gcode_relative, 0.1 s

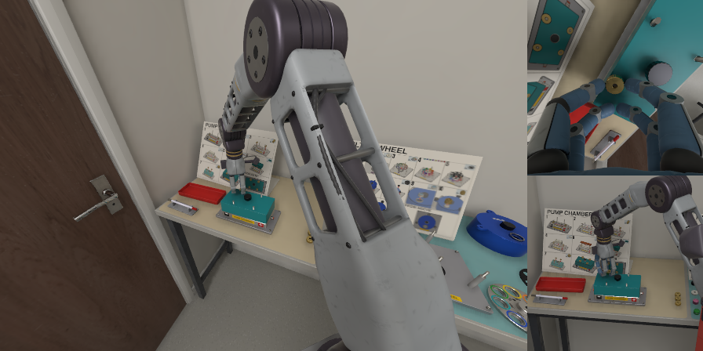R 881 80 101, 1 0 -100, -99 12 -1, 26, tips 19 -21 147, 18 21 146, -18 8 143, -18 -8 143. Base. Head -18 33. Camera 297 162 541, 80 -26 -54, -31 -95 0

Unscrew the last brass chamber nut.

G91 G1 X1.8 Y-1.1 Z0.0 A0.0 B0.0 C-6.7 S31.1
M100 (middle) 0.0 3.7 1.0
M100 (ring) 0.0 -3.7 1.0
